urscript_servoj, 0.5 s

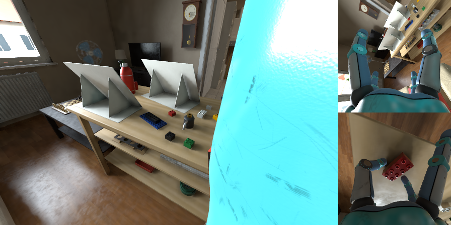R joints -22 66 24 29 78 -71 -140, 4 -843 20, -1 -1 -100, 42 91 -1, 48, tips 0 -31 123, 96 0 109, 0 31 123, -96 0 109. L joints 26 48 17 101 -60 92 -150, 420 310 407, 13 -96 -26, -96 -7 -26, 126, tips 0 73 123, 73 0 123, 0 -73 123, -73 0 123. Torso joints 482. Base. Head -60 30. Camera 121 -78 339, 44 -75 -50, -86 -51 0
servoj([-0.3850, 1.1481, 0.4180, 0.5010, 1.3694, -1.2447, -2.4484]) # right
rq_move(157) # right
set_thumb([0.000, -0.031, 0.123]) # right
set_index([0.096, 0.000, 0.109]) # right
set_middle([0.000, 0.031, 0.123]) # right
set_ring([-0.096, 0.000, 0.109]) # right
servoj([0.4565, 0.8425, 0.3033, 1.7550, -1.0427, 1.6020, -2.6176]) # left
rq_move(0) # left
set_thumb([0.000, 0.073, 0.123]) # left
set_index([0.073, 0.000, 0.123]) # left
set_middle([0.000, -0.073, 0.123]) # left
set_ring([-0.073, 0.000, 0.123]) # left
set_torso([0.482])
set_base([0.000, 0.000, 0.0000])
set_head([-1.0412, 0.5280])

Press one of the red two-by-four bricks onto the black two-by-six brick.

servoj([-0.3857, 1.1486, 0.4185, 0.5020, 1.3693, -1.2451, -2.4476]) # right
rq_move(206) # right
set_thumb([0.000, -0.019, 0.124]) # right
set_index([0.097, 0.000, 0.108]) # right
set_middle([0.000, 0.020, 0.123]) # right
set_head([-1.0395, 0.5276])
